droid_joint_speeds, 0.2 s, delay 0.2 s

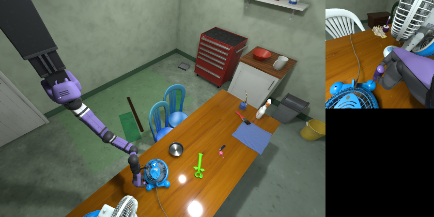R joints -19 28 72 55 -61 32, 628 81 960, 29 34 -89, 50 -85 -16, 0, tips 4 32 119, 17 61 122, 7 32 70, -8 28 64, -17 31 56. Torso joints 409. Base. Camera 967 -40 2238, -48 44 -76, 68 73 0

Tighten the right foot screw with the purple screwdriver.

[0.32, -0.18, 0.22, -1.12, -0.07, 0.28, 1.00, 0.000, 0.000, 0.000, 0.000, 0.000, 0.000, 0.000, 0.000, 0.000, 0.000, 0.000, 0.000, 0.000, 0.000, 0.000, 0.000, 0.000, 0.000, 0.00]
